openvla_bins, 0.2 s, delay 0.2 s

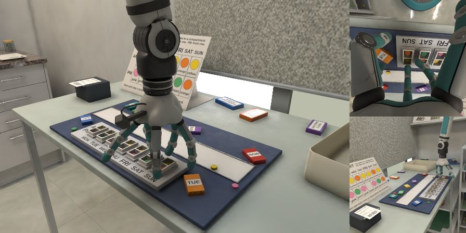R -32 87 582, 1 92 40, 5 -40 92, 63, tips 0 -65 146, 111 -36 130, 15 22 147, -16 22 146, -68 -22 151. Base. Camera 383, -1 -92 -40

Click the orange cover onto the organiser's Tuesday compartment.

144 127 122 129 119 123 102 128 128 128 128 128 128 128 128 128 128 128 128 135 130 127 128 128 128
